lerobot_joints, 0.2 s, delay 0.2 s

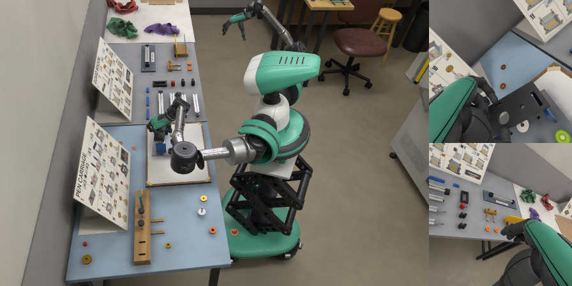R joints 123 93 -69 105 -87 97 -168, 404 -459 329, 0 1 -100, 100 0 0, 96, tips 15 -12 123, 21 106 124, 4 106 125, -13 107 122, -28 104 102. L joints 111 48 -101 117 58 -86 95, 529 158 90, 0 -1 -100, -91 -41 0, 27, tips 16 -19 107, 16 -76 108, 6 -45 62, -10 -43 56, -22 -42 50. Torso joints 200. Base. Camera -90 1158 1286, 22 -64 -73, -92 -38 6
{"right_j1.pos": 123.5, "right_j2.pos": 93.4, "right_j3.pos": -68.6, "right_j4.pos": 105.1, "right_j5.pos": -86.8, "right_j6.pos": 97.3, "right_j7.pos": -167.7, "right_grip.pos": 100, "right_thumb_x.pos": 15.0, "right_thumb_y.pos": -12.0, "right_thumb_z.pos": 123.1, "right_index_x.pos": 21.1, "right_index_y.pos": 105.7, "right_index_z.pos": 124.2, "right_middle_x.pos": 3.9, "right_middle_y.pos": 106.3, "right_middle_z.pos": 125.3, "right_ring_x.pos": -12.5, "right_ring_y.pos": 106.7, "right_ring_z.pos": 121.6, "right_little_x.pos": -28.1, "right_little_y.pos": 104.4, "right_little_z.pos": 102.2, "left_j1.pos": 111.0, "left_j2.pos": 48.5, "left_j3.pos": -101.1, "left_j4.pos": 116.6, "left_j5.pos": 58.0, "left_j6.pos": -85.6, "left_j7.pos": 94.8, "left_grip.pos": 28, "left_thumb_x.pos": 16.5, "left_thumb_y.pos": -18.6, "left_thumb_z.pos": 107.0, "left_index_x.pos": 16.3, "left_index_y.pos": -76.1, "left_index_z.pos": 108.0, "left_middle_x.pos": 6.3, "left_middle_y.pos": -44.8, "left_middle_z.pos": 62.3, "left_ring_x.pos": -10.3, "left_ring_y.pos": -43.0, "left_ring_z.pos": 55.8, "left_little_x.pos": -22.1, "left_little_y.pos": -41.8, "left_little_z.pos": 50.5, "t1.pos": 199.8, "forward.pos": 0.0, "left.pos": 0.0, "turn_left.pos": 0.0}

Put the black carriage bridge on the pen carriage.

{"right_j1.pos": 123.5, "right_j2.pos": 93.4, "right_j3.pos": -68.6, "right_j4.pos": 105.2, "right_j5.pos": -86.8, "right_j6.pos": 97.3, "right_j7.pos": -167.7, "right_grip.pos": 100, "right_thumb_x.pos": 14.9, "right_thumb_y.pos": -12.0, "right_thumb_z.pos": 123.1, "right_index_x.pos": 21.1, "right_index_y.pos": 105.6, "right_index_z.pos": 124.3, "right_middle_x.pos": 3.9, "right_middle_y.pos": 106.3, "right_middle_z.pos": 125.3, "right_ring_x.pos": -12.6, "right_ring_y.pos": 106.7, "right_ring_z.pos": 121.6, "right_little_x.pos": -28.2, "right_little_y.pos": 104.3, "right_little_z.pos": 102.2, "left_j1.pos": 110.4, "left_j2.pos": 50.0, "left_j3.pos": -100.5, "left_j4.pos": 117.1, "left_j5.pos": 58.6, "left_j6.pos": -83.8, "left_j7.pos": 94.8, "left_grip.pos": 13, "left_thumb_x.pos": 16.7, "left_thumb_y.pos": -24.9, "left_thumb_z.pos": 104.5, "left_index_x.pos": 17.2, "left_index_y.pos": -68.9, "left_index_z.pos": 106.1, "left_middle_x.pos": 6.4, "left_middle_y.pos": -44.8, "left_middle_z.pos": 62.3, "left_ring_x.pos": -10.6, "left_ring_y.pos": -42.4, "left_ring_z.pos": 55.7, "left_little_x.pos": -21.7, "left_little_y.pos": -41.8, "left_little_z.pos": 50.4, "t1.pos": 199.8, "forward.pos": -0.1, "left.pos": -0.1, "turn_left.pos": 0.0}
